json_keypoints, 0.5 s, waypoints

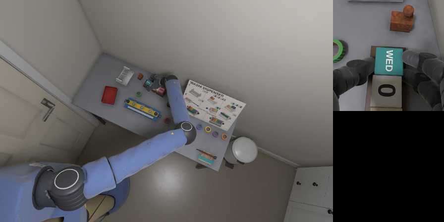R 834 -472 56, 30 54 -79, 87 -49 0, 34, tips 0 -29 176, 15 28 178, -15 28 178. Base. Camera 138 -587 1593, 29 -2 -96, 4 -100 3
{"arm": {"points": [798.0, -536.6, 150.9, 810.0, -458.8, 56.3, 857.5, -485.3, 56.2], "thumb": [0.0, -28.6, 176.1], "index": [15.2, 28.5, 177.9], "middle": [-15.2, 28.2, 178.0]}, "base": [0.0, 0.0, 0.000]}

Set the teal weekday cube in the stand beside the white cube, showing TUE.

{"arm": {"points": [798.2, -536.6, 150.5, 805.4, -456.1, 55.9, 862.5, -488.1, 55.7], "thumb": [0.0, -35.1, 176.5], "index": [15.2, 34.3, 178.0], "middle": [-15.2, 34.6, 178.2]}}
